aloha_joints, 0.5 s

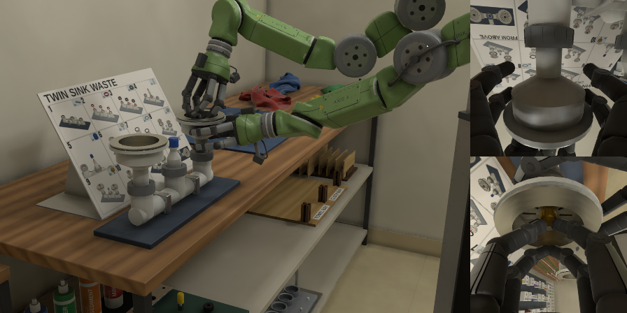R joints 29 -13 51 75 163 119 -1, 523 -334 195, 41 22 -89, -46 89 0, 5, tips 18 -9 147, 18 12 148, -18 4 145, -18 -5 145. L joints -60 13 38 14 56 32 -154, 505 -334 145, 80 -57 -21, 58 82 0, 82, tips 18 49 147, 18 -49 147, -18 -51 146, -18 52 147. Torso joints 820. Base. Camera 836 884 492, -30 -90 -31, -95 32 0
[-1.049, 0.223, 0.659, 0.237, 0.971, 0.551, -2.681, 0.65, 0.018, 0.049, 0.147, 0.018, -0.049, 0.147, -0.018, -0.051, 0.146, -0.018, 0.052, 0.147, 0.509, -0.231, 0.898, 1.303, 2.840, 2.075, -0.020, 0.04, 0.018, -0.009, 0.147, 0.018, 0.012, 0.148, -0.018, 0.004, 0.145, -0.018, -0.005, 0.145, 0.820, 0.000, 0.000, 0.000]

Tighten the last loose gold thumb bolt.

[-1.050, 0.225, 0.657, 0.236, 0.971, 0.555, -2.683, 0.66, 0.018, 0.049, 0.147, 0.018, -0.049, 0.146, -0.018, -0.009, 0.140, -0.018, 0.010, 0.139, 0.371, -0.327, 0.837, 1.497, 2.665, 1.853, 0.758, 0.00, 0.018, 0.023, 0.125, 0.018, -0.035, 0.112, -0.018, -0.035, 0.113, -0.018, 0.035, 0.113, 0.820, 0.000, 0.000, 0.000]
